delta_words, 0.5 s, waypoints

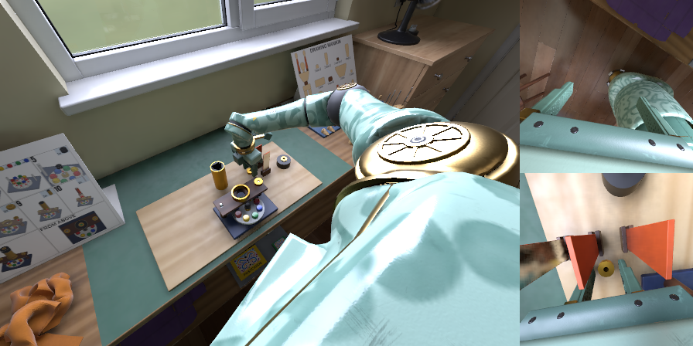R -36 572 506, 10 99 9, 66 0 -75, 41. L -308 653 -216, 0 100 0, 61 0 79, 110. Base. Head -52 49. Camera 1326, 0 76 65, 100 0 0

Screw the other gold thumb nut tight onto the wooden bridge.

R down 3 away 1 tipaway 0 close 25 L right 0 B500500500
